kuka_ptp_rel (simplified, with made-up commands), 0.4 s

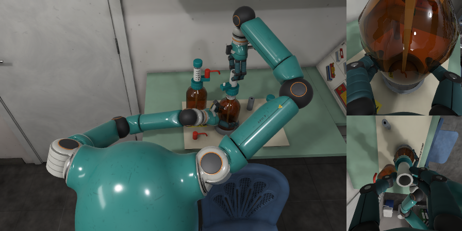R joints 135 81 -84 88 116 -110 -159, 469 -305 1181, 0 1 -100, -95 -32 0, 22, tips 0 -21 145, 12 18 146, -12 18 146. L joints 81 4 -59 91 -162 58 -46, 468 -304 941, 51 -72 -47, -81 -58 0, 87, tips 0 54 145, 12 -50 147, -12 -51 146. Torso joints 434. Base. Camera -414 -186 1880, 68 10 -73, 11 -99 -3

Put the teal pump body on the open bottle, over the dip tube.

R: PTP_REL {A1 -1.33, A2 1.04, A3 -1.58, A4 1.94, A5 0.67, A6 2.65, A7 0.53}
R: GRIP(7.2)
L: PTP_REL {A1 0.04, A2 0.02, A3 0.03, A4 0.07, A5 0.00, A6 0.07, A7 0.00}
L: GRIP(72.1)
